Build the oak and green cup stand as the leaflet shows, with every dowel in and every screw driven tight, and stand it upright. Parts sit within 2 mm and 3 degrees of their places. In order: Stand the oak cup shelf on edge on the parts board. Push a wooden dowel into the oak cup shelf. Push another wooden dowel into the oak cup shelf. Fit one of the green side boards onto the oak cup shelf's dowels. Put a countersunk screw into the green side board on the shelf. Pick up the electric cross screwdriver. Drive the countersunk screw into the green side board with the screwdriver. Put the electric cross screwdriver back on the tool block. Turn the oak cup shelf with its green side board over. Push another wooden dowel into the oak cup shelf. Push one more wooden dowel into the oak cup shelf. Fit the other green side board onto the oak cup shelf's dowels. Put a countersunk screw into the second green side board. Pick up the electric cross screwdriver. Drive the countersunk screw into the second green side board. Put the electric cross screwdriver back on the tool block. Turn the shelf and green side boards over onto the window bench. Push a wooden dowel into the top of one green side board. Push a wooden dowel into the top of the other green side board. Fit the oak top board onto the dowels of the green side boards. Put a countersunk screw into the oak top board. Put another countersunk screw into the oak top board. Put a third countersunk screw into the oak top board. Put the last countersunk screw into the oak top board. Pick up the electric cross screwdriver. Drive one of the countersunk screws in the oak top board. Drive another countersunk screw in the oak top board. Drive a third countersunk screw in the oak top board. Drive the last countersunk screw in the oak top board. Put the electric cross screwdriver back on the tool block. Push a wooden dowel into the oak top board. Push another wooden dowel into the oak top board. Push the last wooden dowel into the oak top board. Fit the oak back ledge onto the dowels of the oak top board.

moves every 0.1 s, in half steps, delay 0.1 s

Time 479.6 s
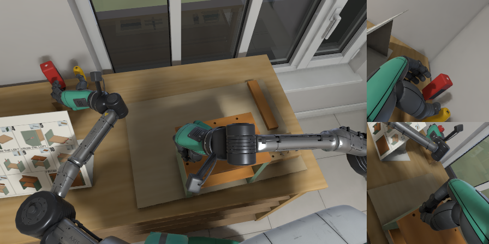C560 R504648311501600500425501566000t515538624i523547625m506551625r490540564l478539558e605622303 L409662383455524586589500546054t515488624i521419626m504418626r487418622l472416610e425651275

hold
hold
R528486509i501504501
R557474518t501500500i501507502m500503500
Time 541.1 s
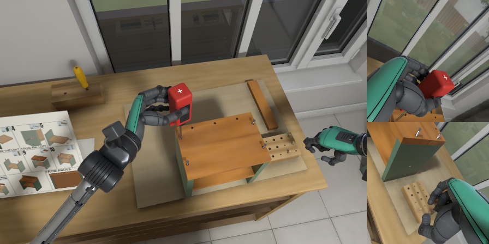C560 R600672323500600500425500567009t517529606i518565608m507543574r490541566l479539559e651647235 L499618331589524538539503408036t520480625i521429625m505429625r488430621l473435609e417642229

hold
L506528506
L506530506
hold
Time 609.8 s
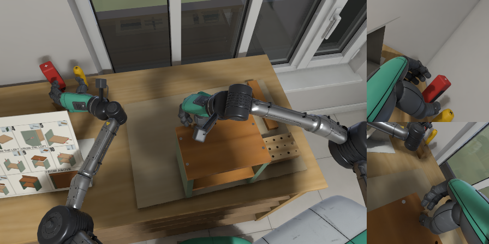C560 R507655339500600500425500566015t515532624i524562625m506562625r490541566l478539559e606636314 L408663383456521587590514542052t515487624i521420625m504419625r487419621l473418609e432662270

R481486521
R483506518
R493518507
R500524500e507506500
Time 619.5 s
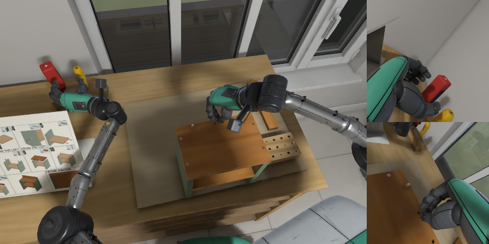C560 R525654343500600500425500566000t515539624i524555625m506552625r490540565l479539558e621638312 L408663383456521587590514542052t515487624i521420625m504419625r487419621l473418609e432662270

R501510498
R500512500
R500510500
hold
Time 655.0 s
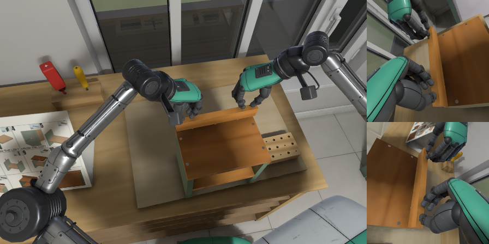C560 R546644350504600500400504508012t515533624i524560625m506561625r490540566l479539560e628636309 L504646340497600498415496448012t515466624i521440625m504440626r487439622l472437609e429626274

R500522500 L500522500
R500528500498500499500 L499528502
R502534501e511510495 L497534501i500499501
R502540501i501502501 L497540501
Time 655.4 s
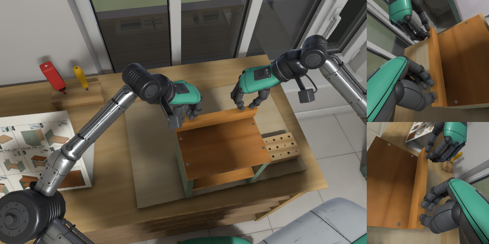C560 R545646350502600501400502509011t515533624i523559625m506561625r490540566l479539560e629637309 L504647340498600499415498448012t515467624i521441625m504440626r487439622l472437609e428626273

R502544501 L499546502
R501550503 L499552502i500498501
R501548503i501503502 Lt501500500
Rt502500501 Li501497501
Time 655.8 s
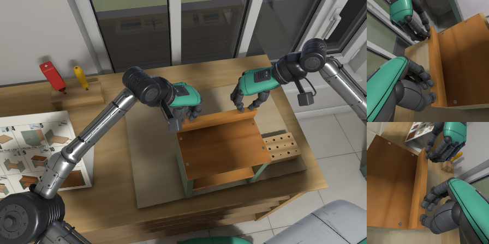C560 R545648350502600501400502509011t514533624i523559625m506561625r490540566l479539560e630638308 L505649340498600501415499448012t514467624i520441625m504440626r487439622l472437609e428627273

Rt502503500i501502501m500498500r500500499l500500499 L498546503
Rt502507499i501500500m500496499r500500498l500500498 Lt502500501
R502540504r500500497l501500497 L498542503i501497502
R501520503i500499500m500498499r500500497 L498520503i501496502
R499500504t502504499i500499500m500501500r500500497l501500497 L498502503t502500501
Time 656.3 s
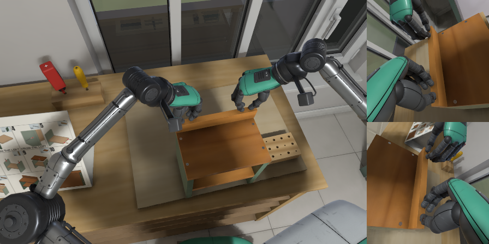C560 R546648350502600501400502509009t514534624i523559625m506557624r490540564l479539558e630638308 L504649340498600500415498448012t514467624i521441625m504440626r487439622l472437609e428627273

R501506503t501501499i500501500r500500497
R502518501t500495501i501502501m500503501r500500502l500500502 L498508499
R504532498i501503501r500501504l500500502 L499514497t499500500i500496501
R504544498i501504502l500499502 L501522498
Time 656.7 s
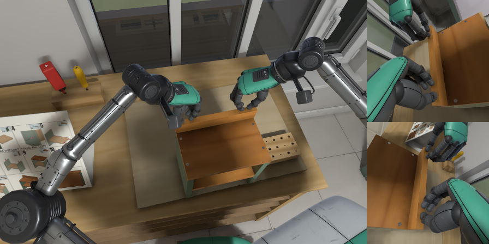C560 R545648350503600500400503508006t515537623i523557624m506558625r490540562l479539556e629638309 L504648340498600499415497448012t516467625i521440626m504440626r487439622l472437609e428627273

R504556501t500495502r500500502l500500502 L502528501t499500499
R503568502i502505502 L501532503e496504495
R503568502t501494502i502506503 L501534503e496504495
R499504509498500499500t502493503i502507503 L499504509497500501500i501497501e498504499
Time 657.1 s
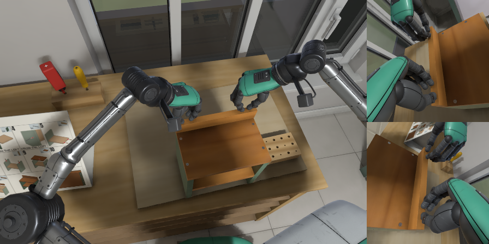C560 R545648350501600502400501509006t514537623i523557624m506560625r490540566l479539559e630639308 L504649340498600500415499448013t515467624i521440626m504440626r487439622l472437609e428627273

Rt502492503i502508503 L499502509497500501500e502502504
Ri502509503 Li501497500
Rt500501499i500502500
Ri500501500
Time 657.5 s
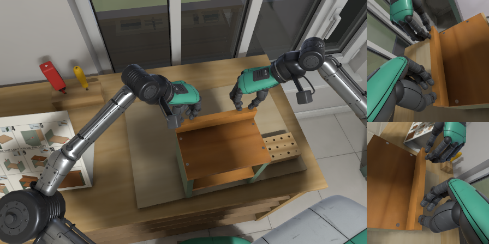C560 R545648351501600501400501509015t516530626i524562626m506560625r490540566l479539559e629638308 L504649341499600499415499448013t515467624i522439626m504440626r487439622l472437609e428627273

R502506501t500503499
R503500499498498496500 L500500500499500502500i499500500
R505498496496498495500i500499500 L499502497496500502500
R502504497 L501514498i499501500
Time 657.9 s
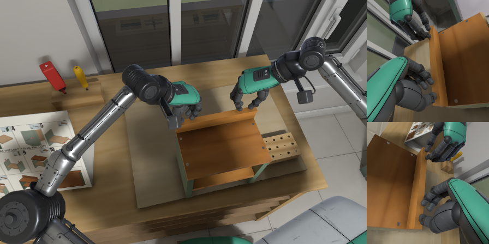C560 R545648350502600501400502508013t516533624i524562626m506560625r490540566l479539559e629638308 L504649341498600499415498448014t515467624i521437625m504440626r487439622l472437609e428627273

R501510498 L501528498
R500516500498500499500i500499500 L499540497i500501501
R499522502 L498552499
R501526503i500499500 L497564501
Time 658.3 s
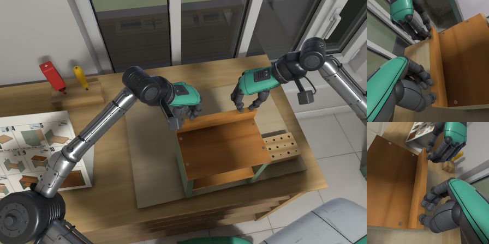C560 R545648350502600500400502508012t516533624i524560625m506560625r490540566l479539559e629638309 L505649341499600500415499447013t514467624i520440625m504440626r487439622l472437609e428628273

R502530504 L496572499
R499504509498500499500 L499504509500500500500t501498501i501499501
R499504509498500499500 L499502509t502498501
hold
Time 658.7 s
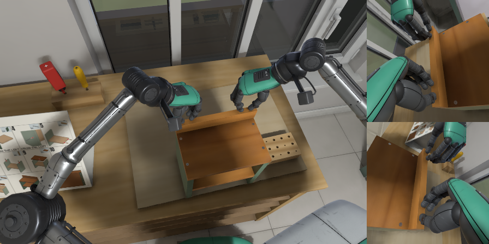C560 R545648350502600500400502509011t515534624i524559625m506560625r490540566l479539559e629638309 L505649341500600500415500447013t515467625i521440626m504440626r487439622l472437609e428628273

Rt499500500 Lt500500499
Rt498500500i500502500
R500502500 L499504497499500502500
R503498499499500497500t498499500 L499502494495502504500i500500499
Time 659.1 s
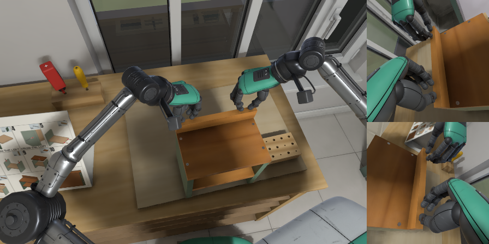C560 R545648350502600500400502509011t516534624i523559625m506560625r490540566l479539559e629638309 L505649342500600501415500447012t515466624i521439626m504439626r487439622l472437609e428628273

R504496498 L498500492494504506500
R502508497499498497500t499499500 L500504493i500501499
R501522498t501500500 L501510496t500500501
R501532498 L499514497
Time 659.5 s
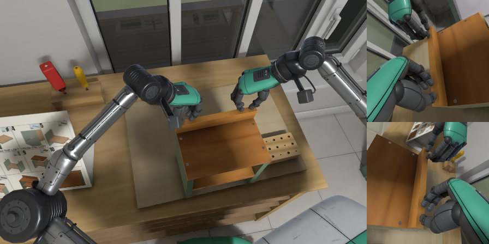C560 R546648350503600500400503508012t514533624i523560625m506560625r490540566l479539559e629638309 L504649340498600498415497448012t515467624i521440625m504439626r487439622l472437609e428628273

R501546498 L500520500
R502558501i501500501 L499526502
R501566503497500498500 L499530504t501501500
R499504509500500500500t504502501 L499502509498500499500i501500501
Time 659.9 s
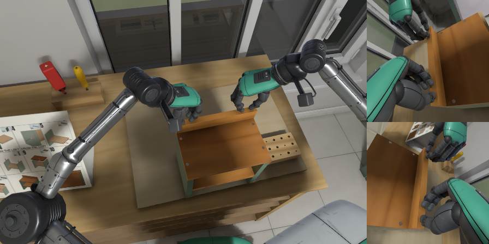C560 R546648350502600502400502509012t512532624i523559624m506560625r490540566l479539559e629639308 L504649340498600500415498448010t513465624i521440625m504439626r487439622l472437609e428628273

Ri502502502 Lt502502501
L500504507500500500500t502502501
Ri500501500 Li500498501
Rt499499500i499502500 Lt499501500
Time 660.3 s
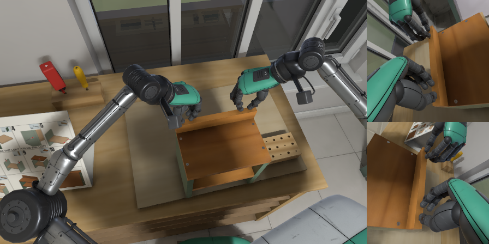C560 R545648351502600501400502508010t516534625i524559626m506560625r490540566l479539559e629639309 L504649341498600499415498448011t516466625i522441625m504439626r487439622l472437609e428628273

R502504501498500499500 L500502500i500498501
R501500498497500498500 L498500499499500502500i500497501
R501498498496500495500i500501500 L498502499
R501502498 L500512500499500502500
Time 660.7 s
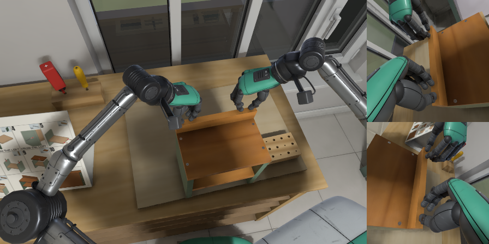C560 R546648350503600500400503508012t515533625i523560626m506560625r490540566l479539559e629639309 L504649340497600499415497448013t515467625i521440626m504439626r487439622l472437609e428628273

R500508500 L500526500t500499500
R500514500 L498538499i499497500
R499520502 L497550501
R501524503 L497562501i500496501
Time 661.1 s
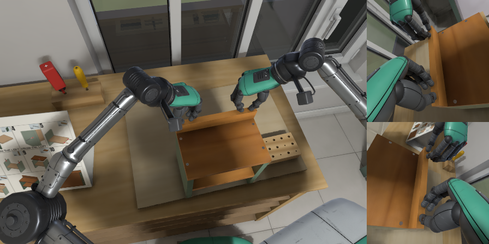C560 R546648350503600500400503509012t515533625i523560625m506560625r490540566l479539559e629639309 L504649340498600500415498447012t514467624i520441625m504439626r487439622l472437609e428629273

R499528504 L498570503
R498504511500500500500t502500500i501501501 L498504511498500499500
hold
Ri501501501 Li501497501
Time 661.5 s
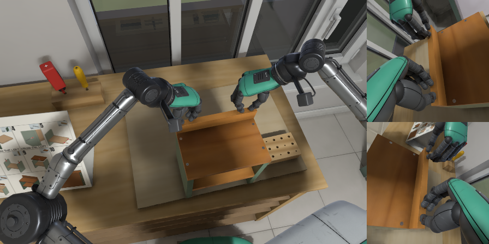C560 R546648350503600501400503509011t515533625i524559625m506560625r490540566l479539559e629639309 L504649341498600500415498447013t515466624i520438626m504439626r487439622l472437609e428629273

Ri501502501 Li501500500
hold
R500504500498500499500t499500500 L500504500499500502500
R500498500i500503501 L499500497496502502500i500501500
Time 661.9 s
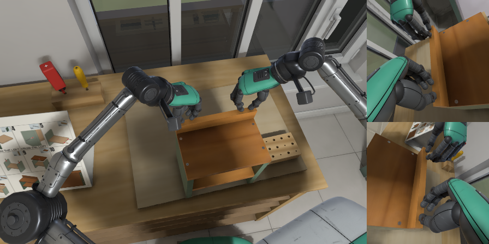C560 R545648350503600501400503509011t516533625i524559625m506560625r490540566l479539559e629639309 L504649341499600500415499447013t515466625i521438626m504439626r487439622l472437609e428629273

R501500498497498498500 L501500496495502504500
R501510498 L499504497i500502500
R501524498i500501500 L499510497
R500536500 L498516499i500501500
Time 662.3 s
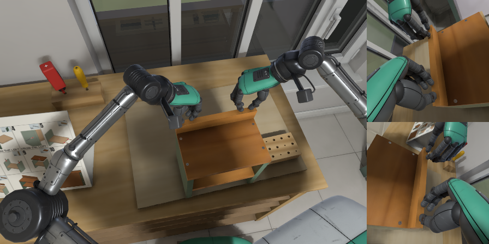C560 R546648350503600499400503508011t515533625i523560626m506560625r490540566l479539559e628639309 L504649341498600498415497448012t515466625i521439626m504439626r487439622l472437609e428629274

R502548501i501502500 L498522499
R502560501 L499528502i500501500
R502568501 L499532502i500501500
R497504508500500500500 L497502508500500500500
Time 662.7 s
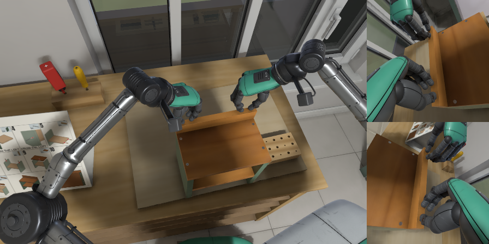C560 R546649350502600501400502509011t514534624i523560624m506560625r490540566l479539559e629640309 L504649340499600500415499447012t514466624i521440625m504439626r487439622l472437609e428629273

R498502511
Rt502499500 Lt501501500
Rt501500500i500500501
R501504498500500500500
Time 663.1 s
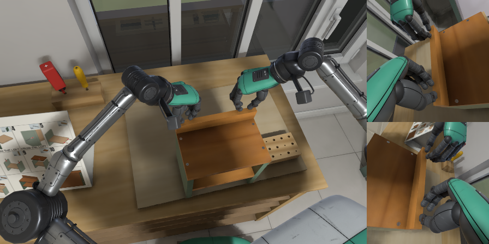C560 R545649351502600501400502509012t515533624i524561625m506560625r490540566l479539559e628640309 L504649341499600500415499447011t517466624i521441625m504439626r487439622l472437609e428630273

hold
R501500498498500496500 L501500498496502502500t499501500
R502496497 L501500496i500499500
R502502497498498496500 L501510496
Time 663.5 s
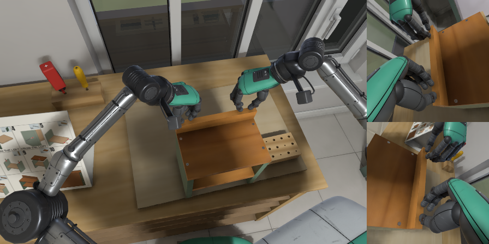C560 R545648350502600500400502509012t515533624i524561626m506560625r490540566l479539559e628640309 L504649341498600499415498448012t515467624i521441625m504439626r487439622l472437609e428629273

R502508497i500500499 L499522497499500502500i501499500
R499514497i500499499 L499534497i501498501
R500518500500500500500 L499548497
R501522503 L500560500t501500501
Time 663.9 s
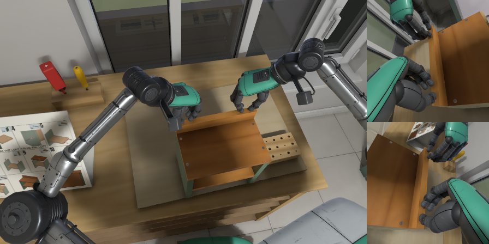C560 R546649349503600500400503508011t515533624i523559625m506560625r490540566l479539559e628640309 L504650340498600500415498447012t514467624i521441625m504439626r487439622l472437609e428630273

R499526504i500501501 L500568500
R499502509498500499500 L499504509500500500500t502499501i501497502
Ri500502501 Li501496502
R499504509 L499504509
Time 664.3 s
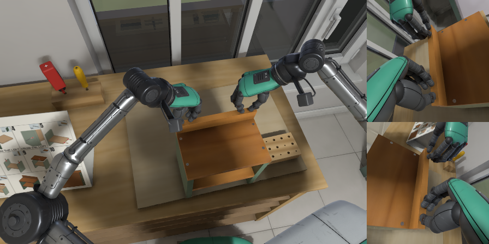C560 R546649349503600500400503508010t514534624i523559625m506560625r490540566l479539559e628640309 L504650340498600500415498447011t514466624i521441625m504439626r487439622l472437609e428630274

Li500498500
Ri501503501 Li499498500
L499504502497500501500t500501500
R501498503 L500500500496502502500
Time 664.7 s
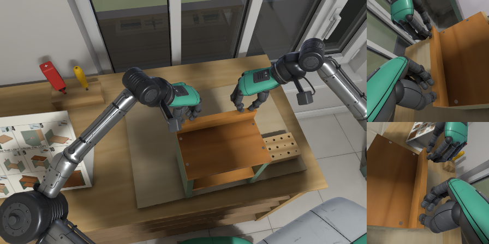C560 R546649350503600500400503508011t515533624i523560625m506560625r490540566l479539559e628640309 L504650341499600501415499447012t515466625i521439626m504439626r487439622l472437609e428630273

R501498503498500499500 L499498497495502504500
R499508502 L499504497
R498522499i500501500 L498510499
R500534500 L498514499
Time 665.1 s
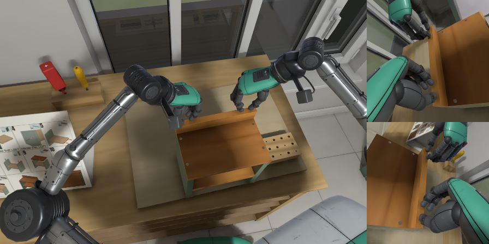C560 R545649350503600499400503508011t515533624i524560625m506560625r490540566l479539559e628640309 L504650341498600498415497448013t515467625i521439626m504439626r487439622l472437609e429630274

R502544501 L500520500i500501500
R501558503 L499526502
R501568503 L498530503
Li501500500
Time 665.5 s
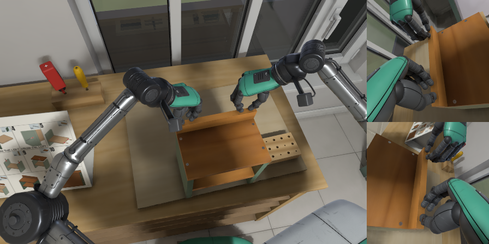C560 R545649350501600501400501509011t514533624i523560625m506560625r490540566l479539559e629641309 L504650340498600500415498447013t515467625i520439625m504439626r487439622l472437609e428630274

R498504511498500499500i501503502 L498504511498500499500
hold
Lt500499500
Ri500501500
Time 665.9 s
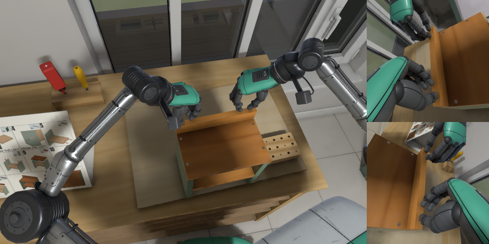C560 R545649351502600500400502509011t515533624i524560626m506560625r490540566l479539559e628641309 L504650341499600499415499447013t517467625i521439625m504439626r487439622l472437609e428631274

hold
L501504503t498499499i500501500
R502502501499500497500 L500502500499500502500t498500499
R504498498498498496500 L499500497498502503500
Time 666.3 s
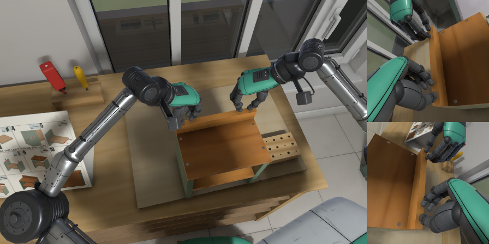C560 R545649350502600500400501509012t515533624i524561625m506560625r490540566l479539559e628641309 L504650341499600499415498447012t516466624i521440625m504439626r487439622l472437609e428631274

R502500497498498496500 L499508497t499500500
R501506498 L499520497t500500501
R499512497 L499532497i500499501
R500518500i500499500 L497544498
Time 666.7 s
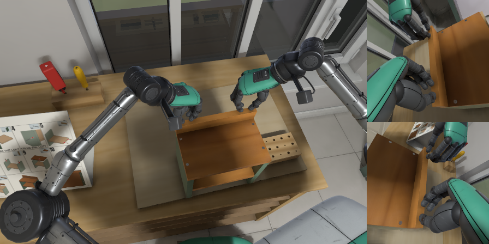C560 R546649350503600500400503508012t515533624i524561626m506560625r490540566l479539559e628640309 L504650341498600499415498448011t514466624i521441625m504439626r487439622l472437609e428631274

R501522503 L498556499t501501500
R499526504 L497568501
R498504506498500499500 L499504509500500500500t502502501
Ri501501501 L497502508i501498501
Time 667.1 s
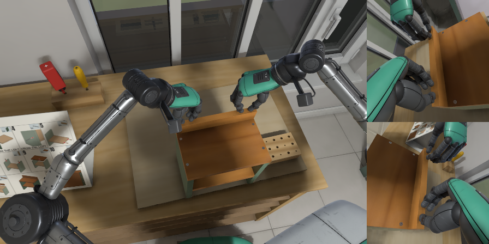C560 R545649349502600500400502508011t515533624i523560625m506560625r490540566l479539559e628641309 L505650340499600501415500447011t513466624i520442625m504439626r487439622l472437609e428631273

R498504506500500500500 Lt503501501i501497502
hold
R501504503 L500504500t500499500i500499500
R501502503i500503501 L500504500499500502500
